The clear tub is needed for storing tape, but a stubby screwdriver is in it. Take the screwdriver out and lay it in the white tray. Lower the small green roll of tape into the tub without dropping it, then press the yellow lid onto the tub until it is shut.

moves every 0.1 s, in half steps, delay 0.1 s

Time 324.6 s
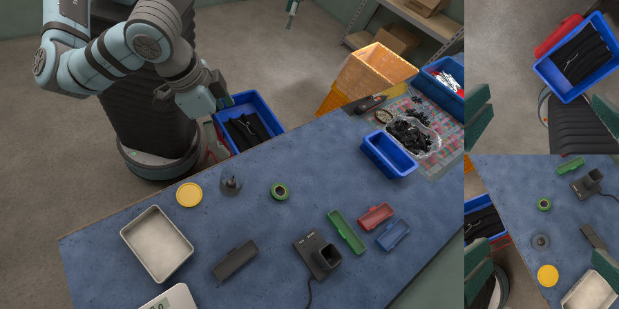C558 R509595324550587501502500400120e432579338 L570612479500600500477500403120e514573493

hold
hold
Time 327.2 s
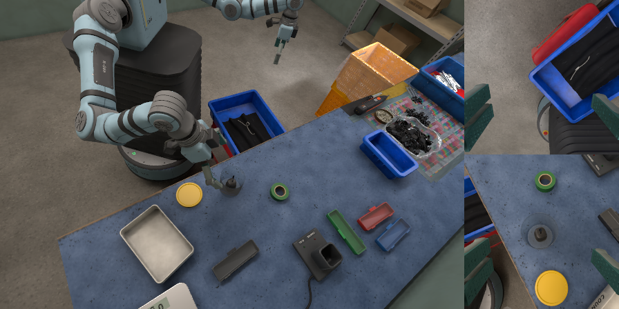C558 R508634324550587501503500400120e433618338 L570650479500600500477500403120e514612493

R508512502500500500460 L500502500
R514524502500500500460
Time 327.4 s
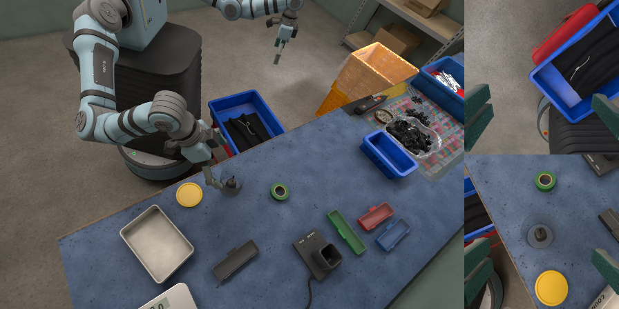C558 R509634324550587501503500400120e433618338 L570651479500600500477500403120e514612493

R516530503500500500460
R517530502500500500460
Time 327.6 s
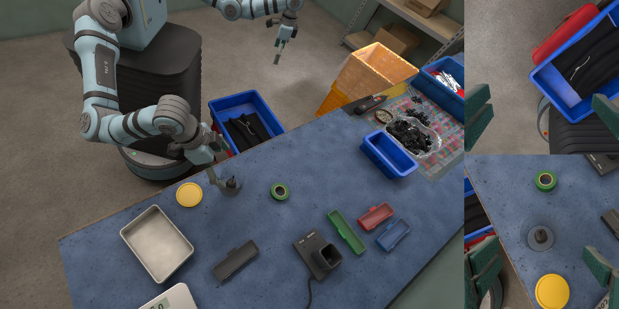C558 R510637325550587501503500400094e434620339 L570651479500600500477500403120e514612493

R519528502500500500460
R519528502500500500460
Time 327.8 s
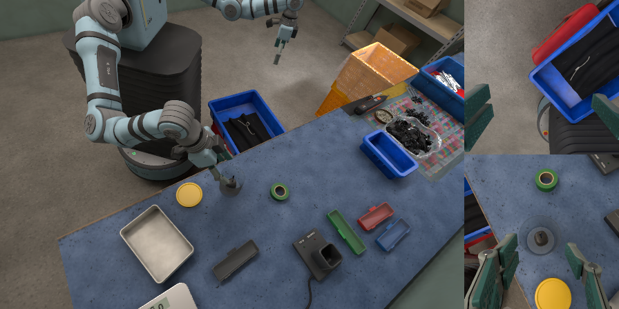C558 R512640325550587502503500400058e435622340 L570651479500600500477500403120e514612493

R516528503498500499467
R516528503
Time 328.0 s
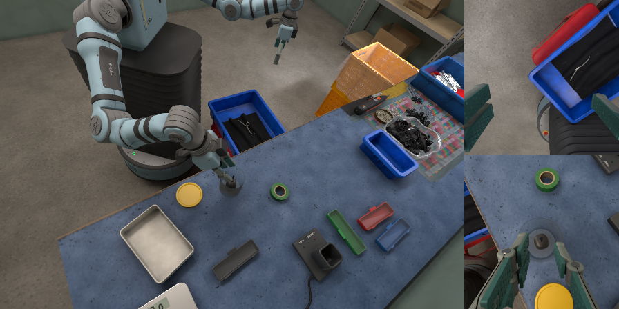C558 R515643325550587502503500400023e437624342 L570651479500600500477500403120e514612493

R517528502
R517528502
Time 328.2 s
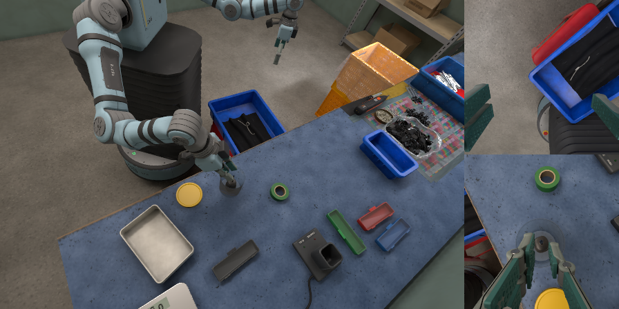C558 R516647325550587502503500400018e438626343 L570651479500600500477500403120e514612493

R517528502
R517530502
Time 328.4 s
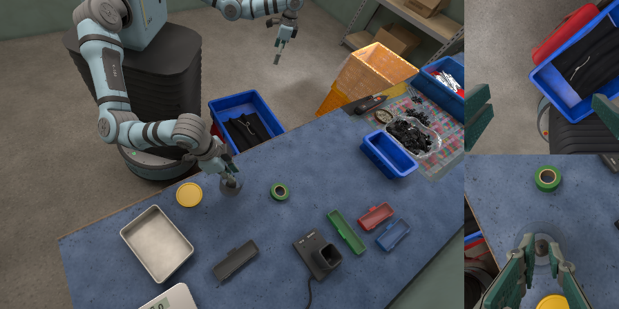C558 R518650325550587502503500400019e440628344 L570651479500600500477500403120e514612493

R517528502
R514524502
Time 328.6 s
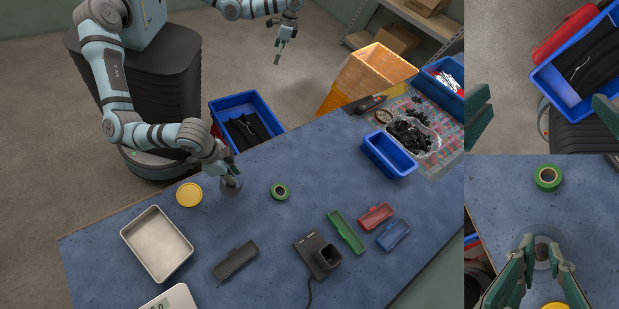C558 R520653325550587501503500400018e442629346 L570651479500600500477500403120e514612493

R508514502
hold
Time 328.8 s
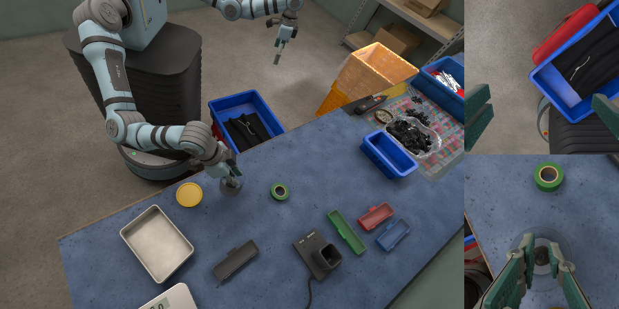C558 R522655325550587501503500400018e443631347 L570651479500600500477500403120e514612493

hold
R500500500501500498482
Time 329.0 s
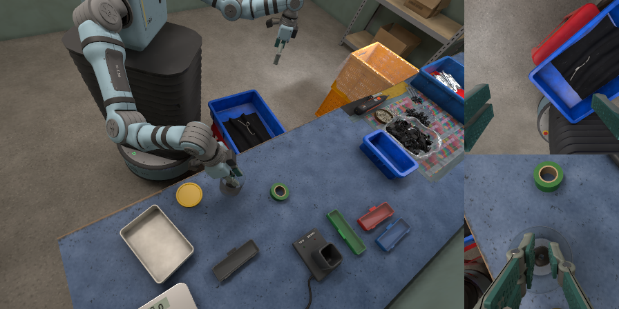C558 R522655325550587501503500400018e443631347 L570651479500600500477500403120e514612493

hold
hold
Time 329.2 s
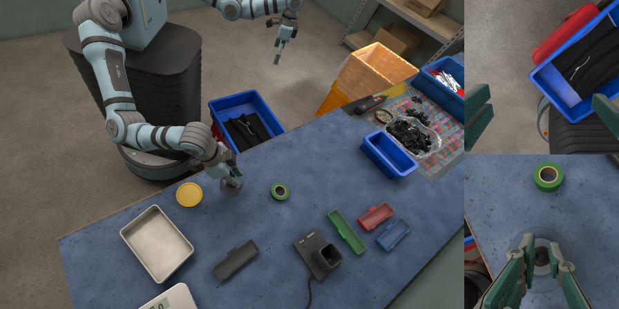C558 R522656325550586502503500400014e443631347 L570651479500600500477500403120e514612493

hold
hold
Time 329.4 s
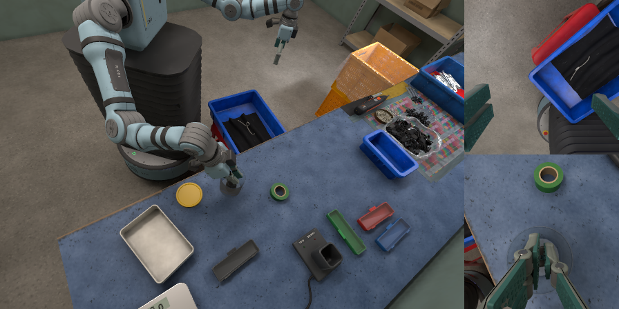C558 R522656325550586502503500400005e443631347 L570651479500600500477500403120e514612493

hold
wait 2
R500472500
